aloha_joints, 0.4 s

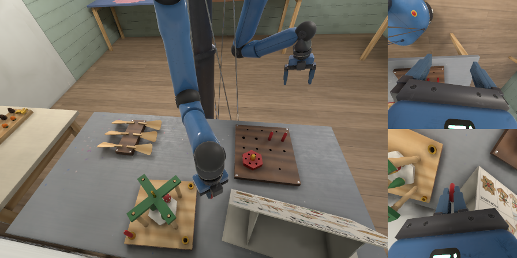R joints 18 19 91 1 -110 -13, 520 -359 122, 0 1 -100, 9 100 1, 13. L joints 17 -20 143 0 -112 -66, 310 287 173, 19 6 -98, 73 66 18, 94. Torso joints 758. Base. Camera 717 -487 721, -59 28 -76, 51 86 -8
[0.301, -0.348, 2.499, -0.001, -1.955, -1.148, 1.00, 0.319, 0.329, 1.594, 0.009, -1.922, -0.229, 0.14, 0.758, 0.000, 0.000, 0.000]

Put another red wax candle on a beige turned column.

[0.300, -0.348, 2.500, -0.002, -1.955, -1.147, 1.00, 0.459, 0.522, 1.259, 0.001, -1.784, -0.323, 0.00, 0.758, 0.000, 0.000, 0.000]
